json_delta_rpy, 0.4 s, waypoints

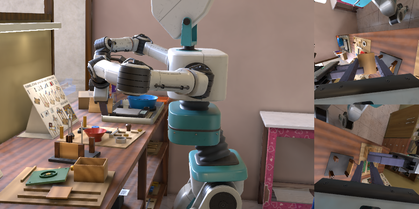R 413 -17 252, 0 64 -77, 0 77 64, 25. L 380 8 237, 0 -77 -64, 0 64 -77, 63. Base. Camera 180 1709 573, 0 -98 -19, -100 -1 3

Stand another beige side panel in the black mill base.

{"right": {"position": {"x": -0.4, "y": -0.2, "z": 0.2}, "grip": 0.00}, "left": {"position": {"x": 0.0, "y": 0.0, "z": 0.1}, "grip": 0.39}, "base": {"forward": 0.0, "left": 0.1, "turn_left": 0.0}}
